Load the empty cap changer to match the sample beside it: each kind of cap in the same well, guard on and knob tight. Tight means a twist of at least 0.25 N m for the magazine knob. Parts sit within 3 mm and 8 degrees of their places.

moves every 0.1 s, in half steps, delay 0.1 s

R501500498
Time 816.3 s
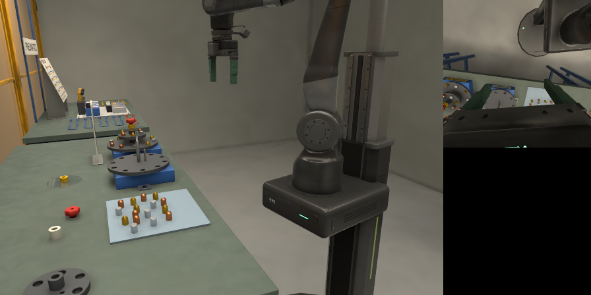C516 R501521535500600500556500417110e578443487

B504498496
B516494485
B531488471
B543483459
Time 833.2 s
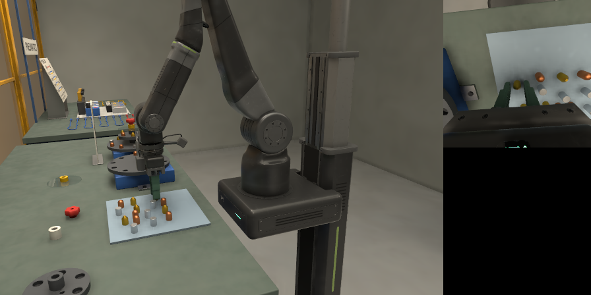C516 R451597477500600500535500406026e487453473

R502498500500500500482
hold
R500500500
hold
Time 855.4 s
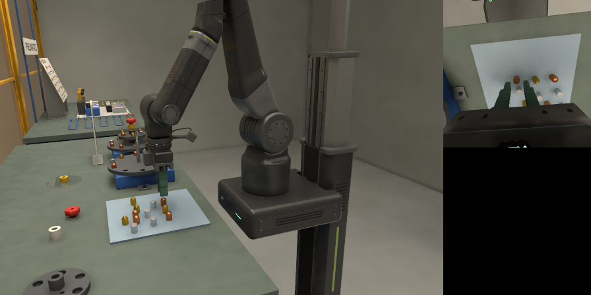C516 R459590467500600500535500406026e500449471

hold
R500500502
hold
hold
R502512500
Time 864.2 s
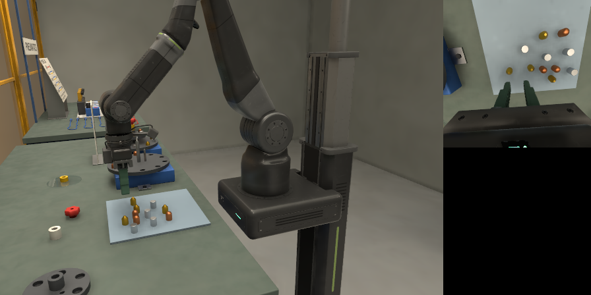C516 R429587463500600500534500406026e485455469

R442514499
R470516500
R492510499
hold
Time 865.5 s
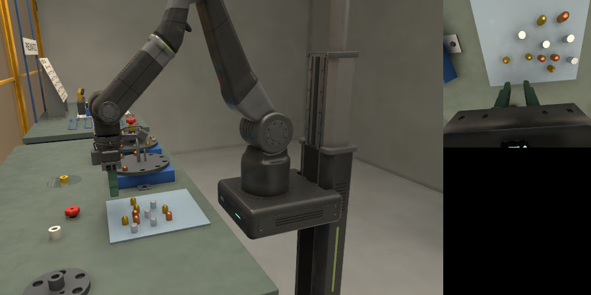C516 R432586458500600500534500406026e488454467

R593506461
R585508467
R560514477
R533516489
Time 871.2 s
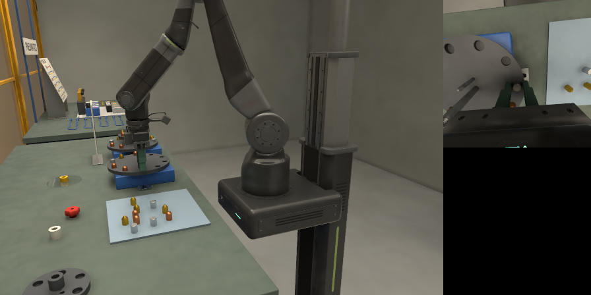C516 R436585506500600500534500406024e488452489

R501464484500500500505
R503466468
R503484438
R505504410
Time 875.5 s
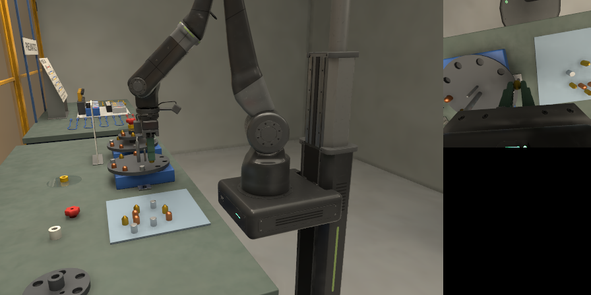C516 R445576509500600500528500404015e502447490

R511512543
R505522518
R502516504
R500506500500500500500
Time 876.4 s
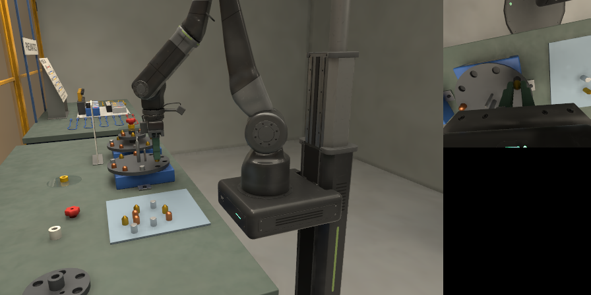C516 R447581515500600500527500404015e497448492

R500522498
R502520498
R502516498500500500515
R502508500500500500509
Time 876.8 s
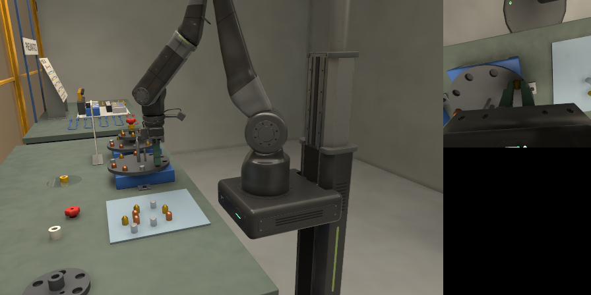C516 R446585515500600500527500404015e493450493

hold
hold
hold
hold
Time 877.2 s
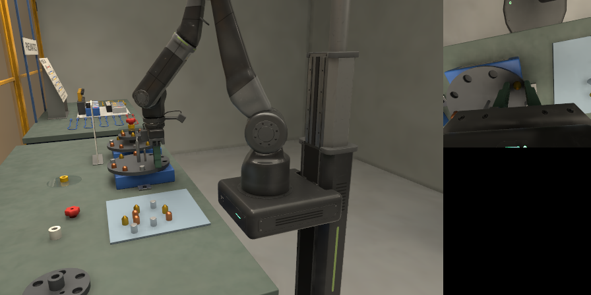C516 R446586515500600500527500404024e493450493

R500496498
R500486498
R502472496
R505466482
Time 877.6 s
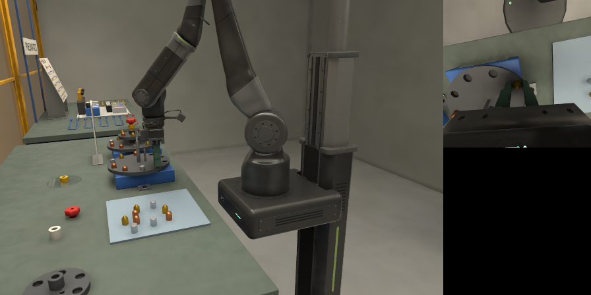C516 R446584514500600500527500404024e495449492

R505466462500498500505
R507482432
R511500407500496500500
R515510393500494500500
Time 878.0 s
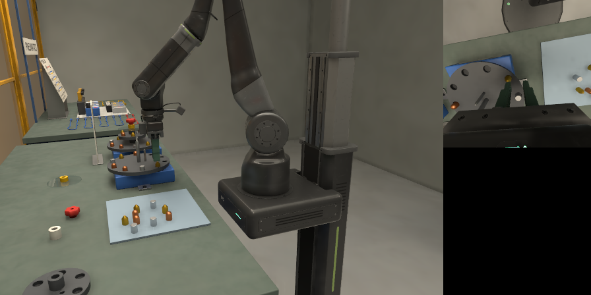C516 R448579504500600500528500404029e502447487

R513516389500494500500
R513520389498494500500
R513522391498494500500
R512526397498494500500
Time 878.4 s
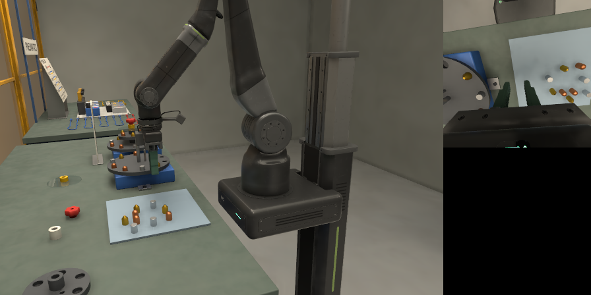C516 R450583481500600501532501405029e501447478

R511530409498494500503
R507530438
R502528470
R501518490
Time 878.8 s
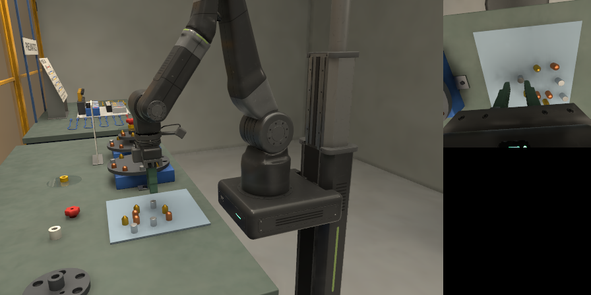C516 R452589465500600501535501406029e497450470

R502506498498500500494
hold
hold
R500500500500500502504
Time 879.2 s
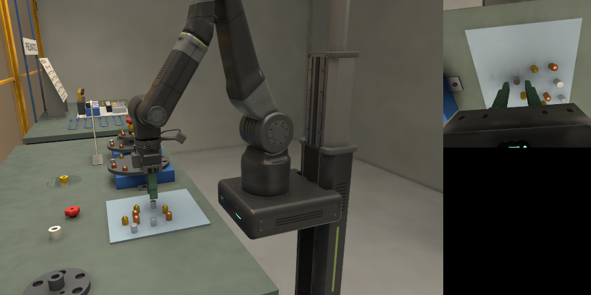C516 R452590464500600500535500406032e496450469

hold
R502498500500500500500
hold
hold
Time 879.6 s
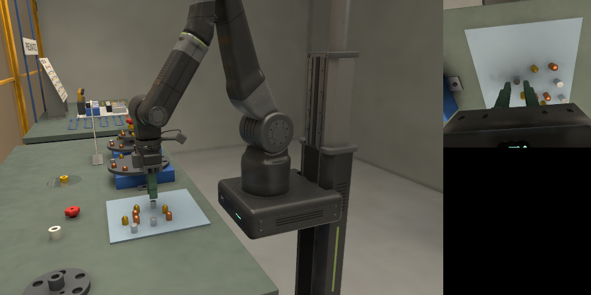C516 R452590464500600500535500406026e496450469

R500500500
hold
R500498502
R498488502
R490480499
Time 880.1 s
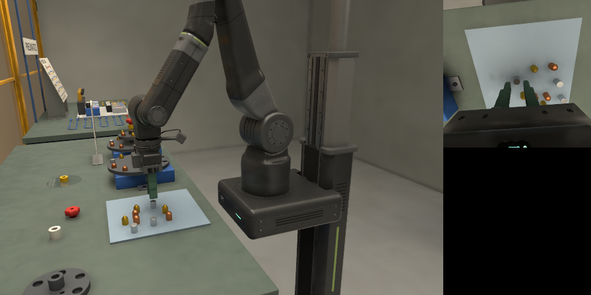C516 R452590464500600500535500406026e497450470

R464480499
R436486499
R412496497
R402502496
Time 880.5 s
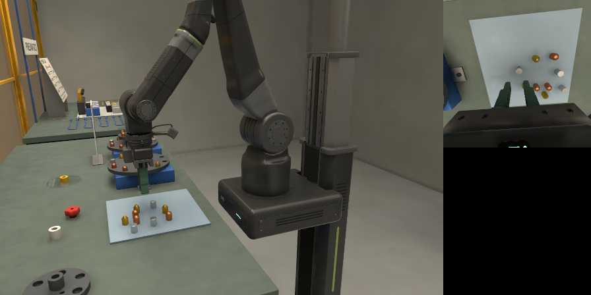C516 R442586464500600500535500406026e492452470

R404508496
R416510497
R442514499
R470516500
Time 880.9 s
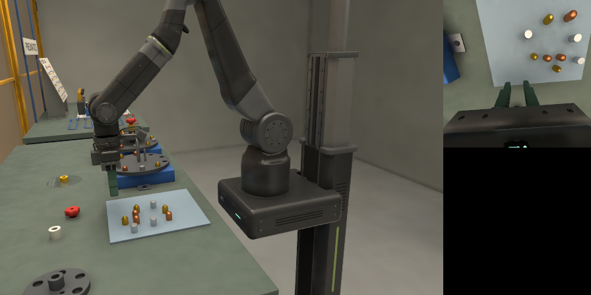C516 R423588463501600500535500406026e480458468

R490510499
hold
hold
hold
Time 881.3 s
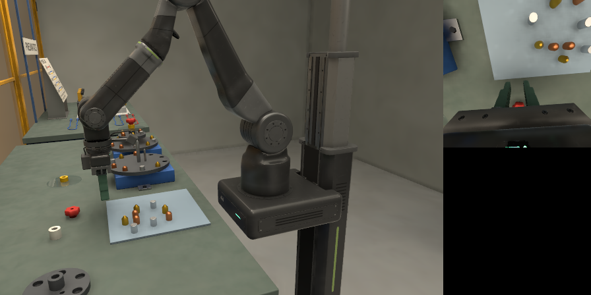C516 R420590463500600500535500406026e478459468

hold
R506488498
R515478493
R538476479
R561482461
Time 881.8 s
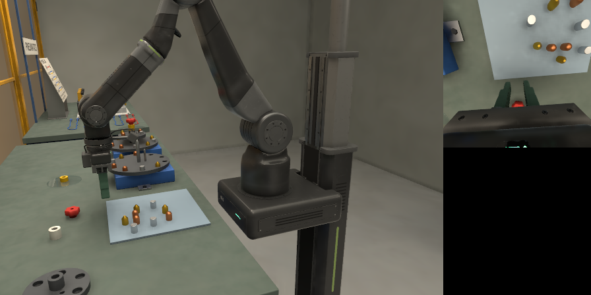C516 R422588462500600500535500406026e482457468

R580490450
R589494445
R591498443
R591500443
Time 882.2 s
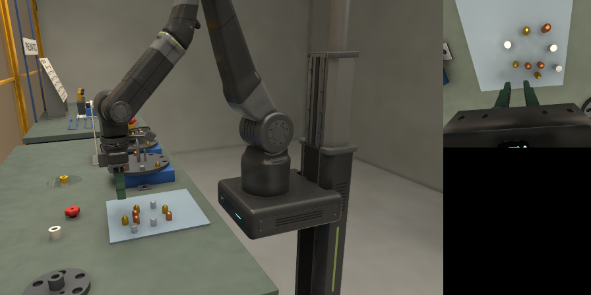C516 R439586451500600500535501406026e494452464

R584506449
R572512456
R546520472
R523522488
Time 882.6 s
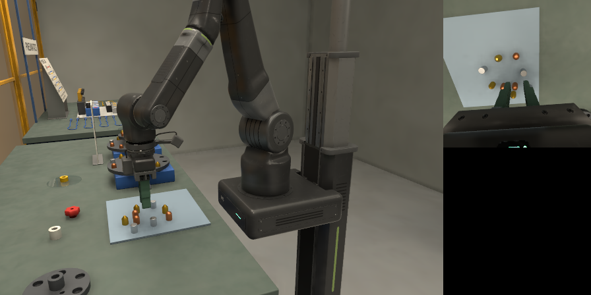C516 R455588440500600501535501406026e501451459

R508514497
R502504500
hold
hold
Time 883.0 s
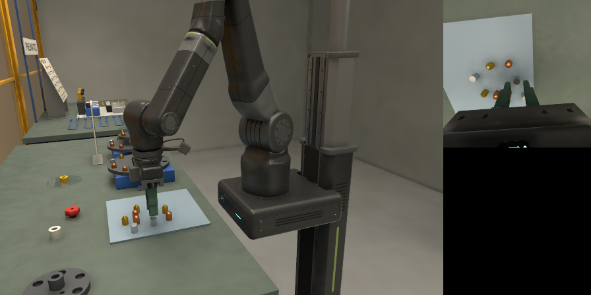C516 R457590439500600500535500406026e500452458

R499490508
R496484522
R492484554
R486492581
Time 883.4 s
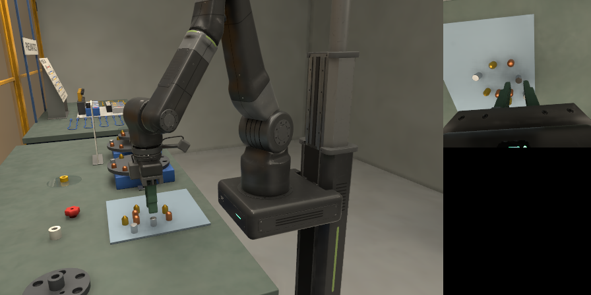C516 R456588442500600500535500406026e501450462

R482498595
R483504591
R489510567
R493516538
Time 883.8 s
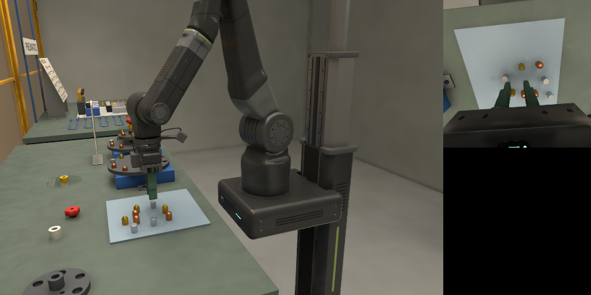C516 R453588461500600499535499406026e498450469

R497512514
hold
hold
R498488500
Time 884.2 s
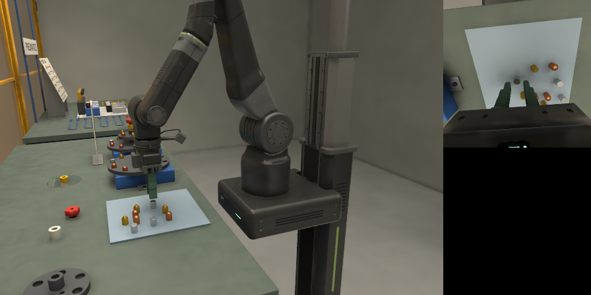C516 R452590464500600500535500406026e496450469

R490480501
R464480499
R436486499
R412496497
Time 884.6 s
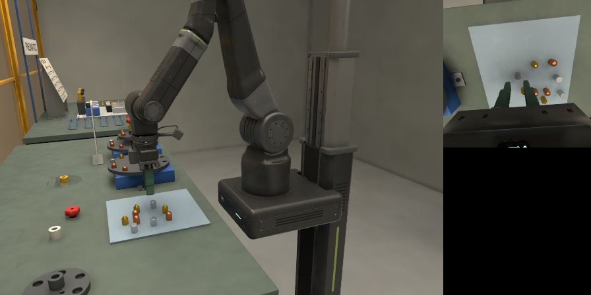C516 R447587464500600500535500406026e495451470

R402502496
R404508496
R416510497
R442514499
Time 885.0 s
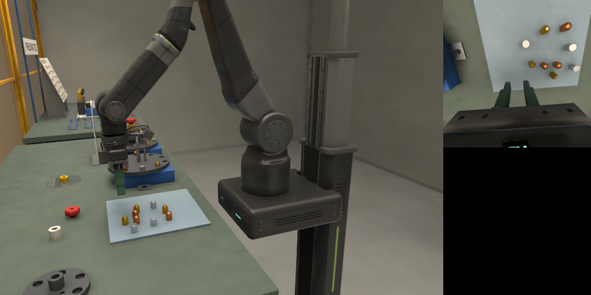C516 R426588463501600500535500406026e482457468

R470516500
R490510499
hold
hold
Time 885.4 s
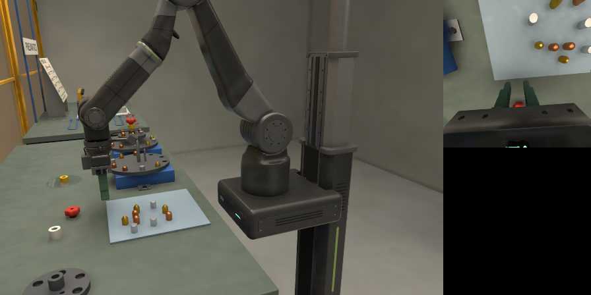C516 R420590463500600500535500406026e478459468

hold
hold
R506488500
R514478501
R540478503
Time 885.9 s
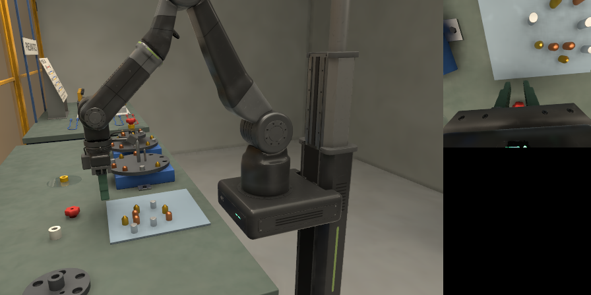C516 R421589463500600500535500406026e480458468

R566486503
R590494503
R600500504
R598506504
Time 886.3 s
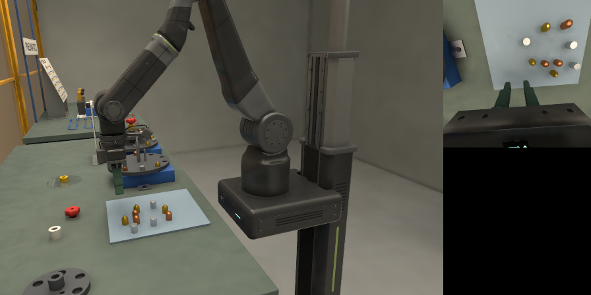C516 R435587463500600500535500406026e491452470

R588510503
R562514503
R534516503
R512512501
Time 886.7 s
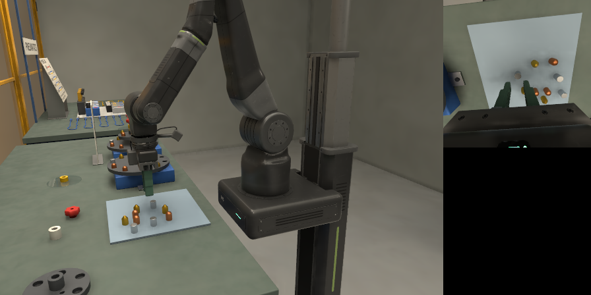C516 R451589464500600500535500406026e497450470

hold
hold
hold
R502512502
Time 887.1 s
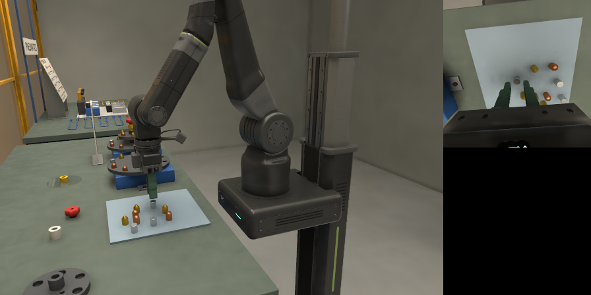C516 R452590464500600500535500406026e496450469

R502526502
R502532500
R500528500
R502516500
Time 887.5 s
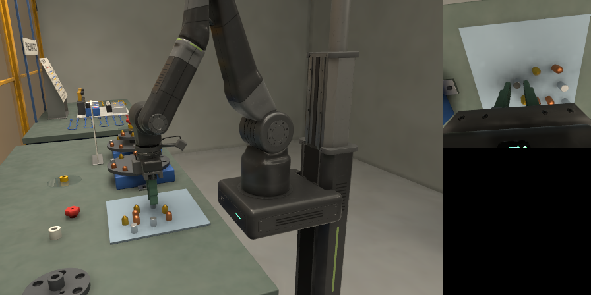C516 R452596464500600500535500406026e490453466

hold
hold
R500500502500500500482
R500500502
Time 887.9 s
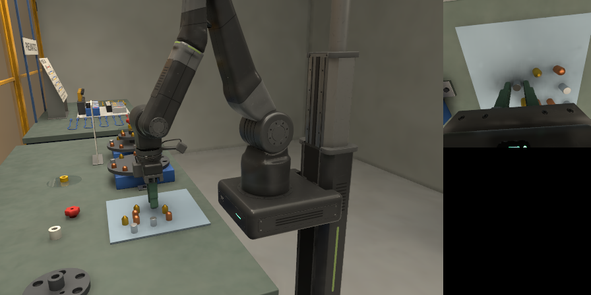C516 R452597464500600500535500406026e490454466

hold
R502498500
hold
hold
R502496500
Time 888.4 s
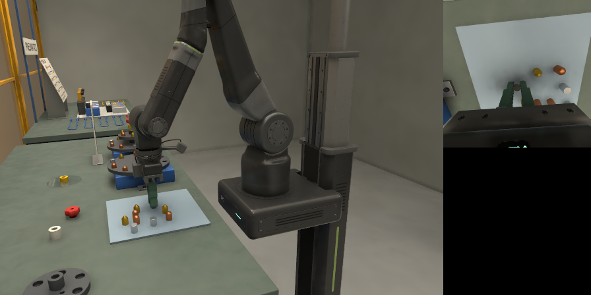C516 R452597464500600500535500406015e490454466

R502484500
R502470504
R500456524
R500448550
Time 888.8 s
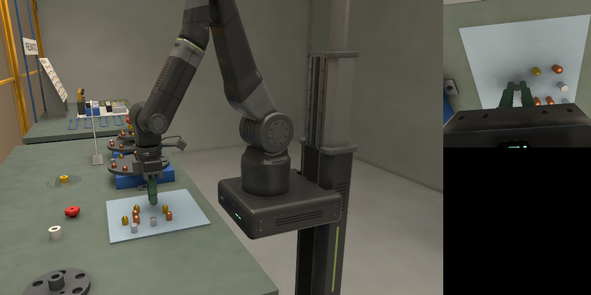C516 R452593465500600500535500406015e495451470

R498450578
R498458598
R497468608
R497472610
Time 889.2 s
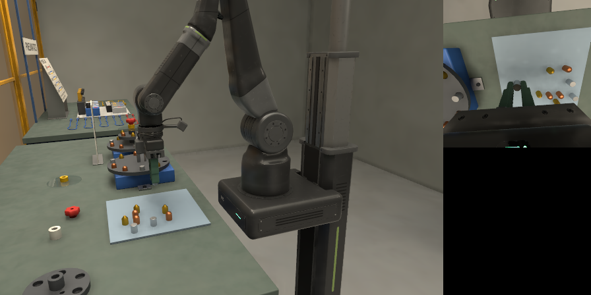C516 R451583482500600499535499406015e503447481

R497474612
R497476612
R497478614
R497482612
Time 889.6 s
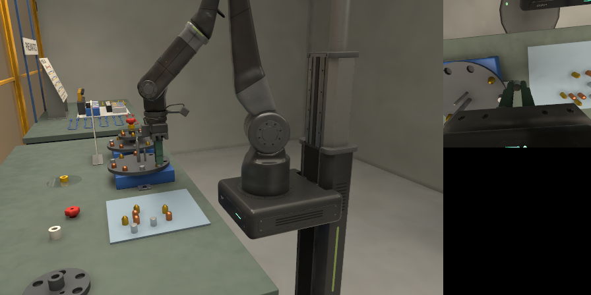C516 R451578506500600499535499406015e505446490

R498492602
R497502588
R498514556
R500522526
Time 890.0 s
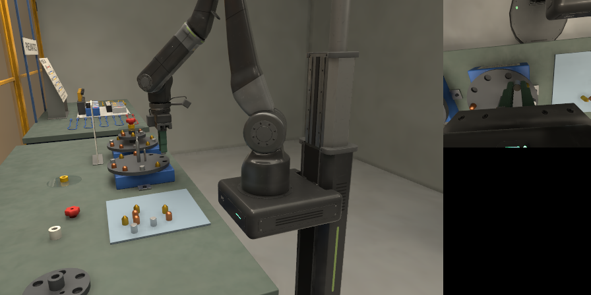C516 R450576526500600499535499406015e501447496

R500518506
hold
hold
hold
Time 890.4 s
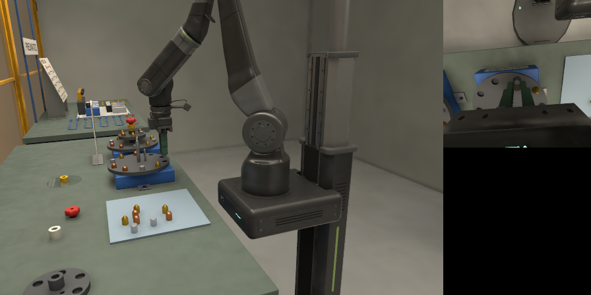C516 R450579528500600500535500406015e499448497

hold
R502508500
R502518500
R502524500
R500524500
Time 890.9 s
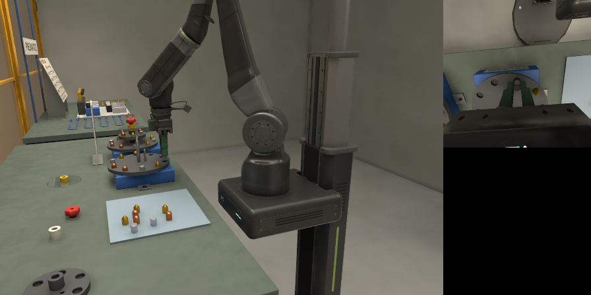C516 R450582528500600500535500406015e496449498

R500520498
R500514498500500502514
R502506500500500500510
hold
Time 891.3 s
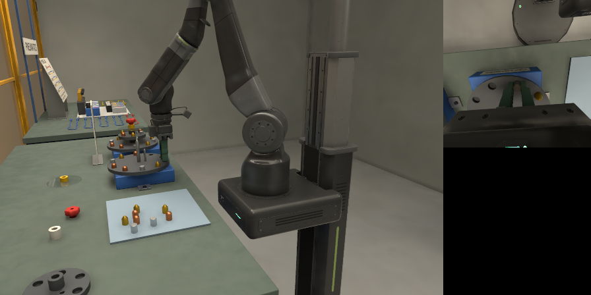C516 R450586528500600500535500406015e493450499

hold
hold
R500500498
R500498498
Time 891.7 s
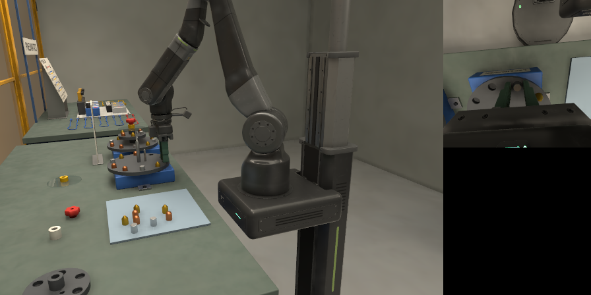C516 R450586528500600500535500406025e493450499

R502486498
R502472496500500502505
R505466482
R507468464
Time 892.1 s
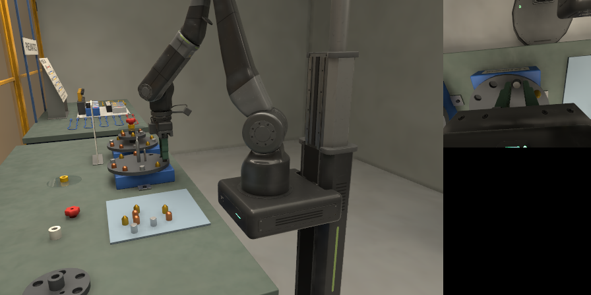C516 R450581526499600500535500406030e498449497

R511480435500500498496
R515492409
R516502395500500500500
R519508393
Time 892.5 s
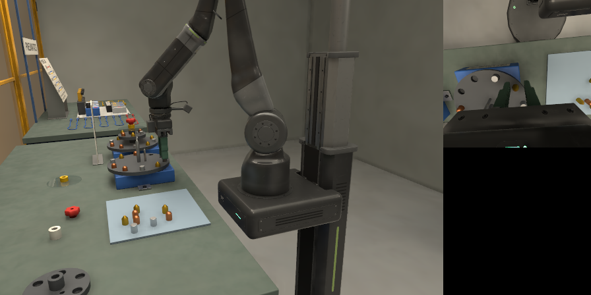C516 R453579509500600501535500406026e504446490

R519510393
R519512391
R517514391
R517516393
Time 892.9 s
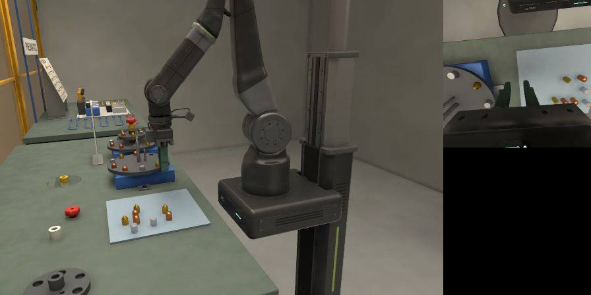C516 R456582487500600501535501406026e507446482

R517516393
R518518395
R518520401
R515524411
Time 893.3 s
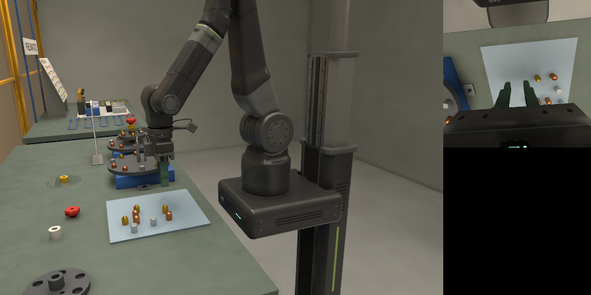C516 R460585465500600501535501406026e506447473

R509526439
R504524470
R501516490
hold
